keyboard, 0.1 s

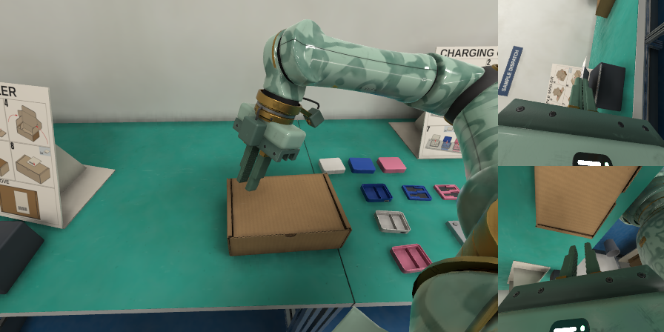R -1 308 285, -32 91 -26, 61 -1 -79, 15. L -523 346 88, 61 1 79, -1 100 -1, 0. Base. Camera 469, 0 69 72, 100 0 0

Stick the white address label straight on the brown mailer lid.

L> d12 r6 s13 q4 x1
